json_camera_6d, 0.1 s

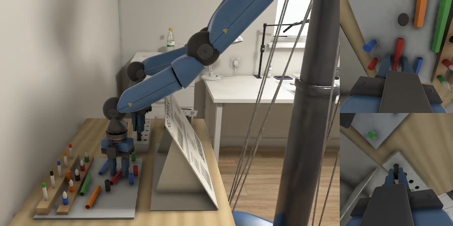R -122 59 1118, -1 94 35, -87 -18 47, 14. L -168 197 956, 0 94 35, -96 -11 27, 34. Base. Camera 1345, 1 -94 -35
{"right": {"position": [-0.122, 0.059, 1.118], "rotation": [-0.500, 0.300, -0.812, -0.866, -0.182, 0.466], "gripper": 0.014}, "left": {"position": [-0.168, 0.197, 0.956], "rotation": [-0.289, 0.337, -0.896, -0.957, -0.106, 0.269], "gripper": 0.034}, "base": [0.000, 0.000, 0.000]}

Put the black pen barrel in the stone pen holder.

{"right": {"position": [-0.122, 0.060, 1.118], "rotation": [-0.500, 0.300, -0.812, -0.866, -0.183, 0.466], "gripper": 0.028}, "left": {"position": [-0.168, 0.197, 0.957], "rotation": [-0.289, 0.337, -0.896, -0.957, -0.106, 0.269], "gripper": 0.000}, "base": [0.000, 0.000, 0.000]}
